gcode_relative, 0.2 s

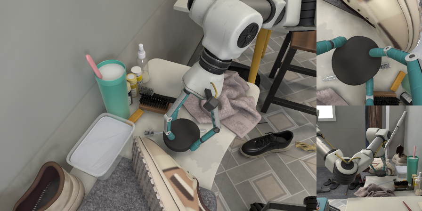R 572 -32 74, 24 29 -92, 96 -19 19, 60, tips 0 -51 199, 6 3 199, -45 27 199. Camera 474 302 599, 25 -59 -76, -93 -37 -2

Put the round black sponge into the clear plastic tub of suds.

G91 G1 X19.1 Y4.7 Z32.6 A0.4 B-0.5 C-6.3 S56.8
